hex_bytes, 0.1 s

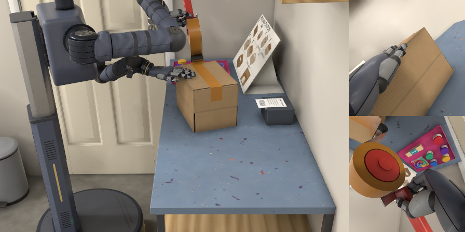R 47 521 1843, 97 -1 23, -5 96 26, 12, tips 26 37 122, 18 67 127, 4 60 126, -12 57 120, -27 56 109. L -23 762 1593, 52 83 -18, -78 55 28, 29, tips 55 -104 74, 27 -144 96, 4 -153 102, -18 -145 98, -40 -123 85. Base. Camera 889, -2 49 87, 100 4 0

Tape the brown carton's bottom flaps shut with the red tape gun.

799850807800800800FF57EB7FB80A80780680D800800800800800800800800800800800800800800800BA8800800800800800800800800800800800800800800800800800800
